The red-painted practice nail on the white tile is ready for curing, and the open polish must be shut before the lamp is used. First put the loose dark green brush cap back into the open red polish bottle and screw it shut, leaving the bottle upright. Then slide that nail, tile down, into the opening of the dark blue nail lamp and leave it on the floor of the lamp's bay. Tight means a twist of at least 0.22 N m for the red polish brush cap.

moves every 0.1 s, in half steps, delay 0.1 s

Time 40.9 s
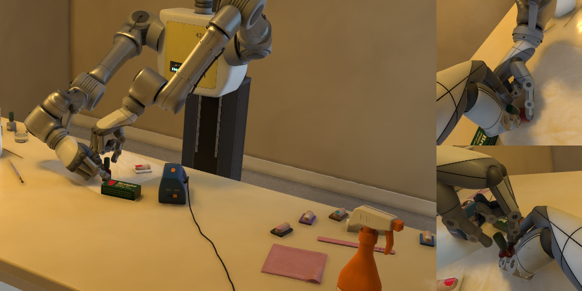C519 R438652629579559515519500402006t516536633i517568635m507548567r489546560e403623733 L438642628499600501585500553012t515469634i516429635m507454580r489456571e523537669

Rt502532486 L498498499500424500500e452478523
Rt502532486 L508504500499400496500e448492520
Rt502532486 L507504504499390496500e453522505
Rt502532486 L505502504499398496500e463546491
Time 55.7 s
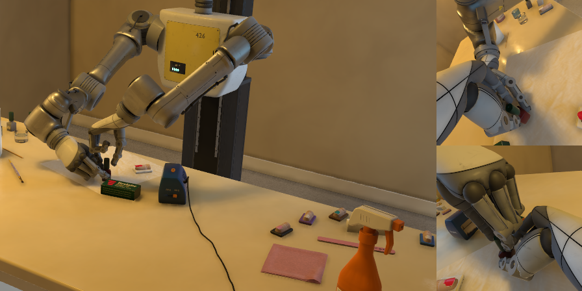C519 R438653629579559515519500402007t516535633i517567634m507548567r489546560e403623733 L439643628501600500599499483013t515470634i516429635m506452579r489457571e529559661

Rt499533485 L499498502500462500500
Rt499533485
Rt499534485
Rt499534485 L502500501
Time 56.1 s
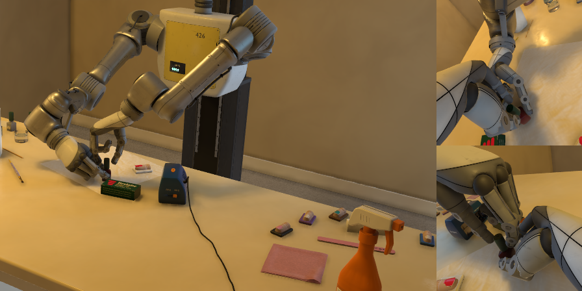C519 R438653629579559515519500402007t516535633i517567634m507548567r489546560e403623733 L438642628500600500600500506012t515470634i516429635m507453580r489457571e531552663

Rt499534485
Rt499534485 L501500502t500497500i500504500
Rt499534485
Rt499534485 Lt500497500i500504500
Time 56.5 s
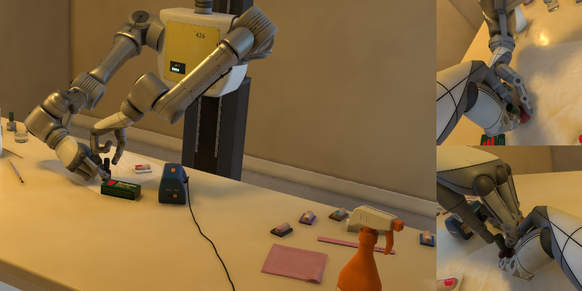C519 R438653629579559515519500402007t516535633i517567634m507548567r489546560e403623733 L439643628500600500600500506010t515468634i517431635m507453580r489457571e532552662

Rt499534485 Lt500497500i500504500
Rt499534485 Li500504500
Rt499534485 Lt500497500i500505500
Rt499534485 Lt500497501i500500499
